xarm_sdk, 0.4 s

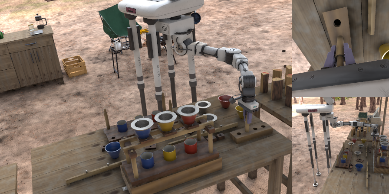R 886 -100 107, 0 1 -100, -98 21 0, 19. Base. Camera 1856 -1211 1010, -79 43 -45, 52 84 -12
arm.set_servo_cartesian([885.7, -100.2, 107.3, 180.0, 0.4, -102.4])
arm.set_gripper_position(147)
base.move(0.0, 0.0, 0.0)

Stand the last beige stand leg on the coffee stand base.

arm.set_servo_cartesian([885.7, -100.2, 124.0, 180.0, 0.4, -102.4])
arm.set_gripper_position(76)
base.move(-0.1, -0.1, 0.0)
